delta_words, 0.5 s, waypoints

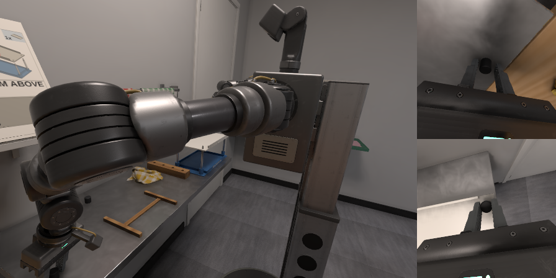R -5 300 1352, -38 91 17, 40 0 91, 20. L -343 470 383, -25 97 6, -24 0 -97, 33. Base. Camera 487, 2 28 96, 100 -7 0

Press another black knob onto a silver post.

R right 0 tipaway 0 close 20 L down 1 near 1 tipaway 0 close 3 B500500501
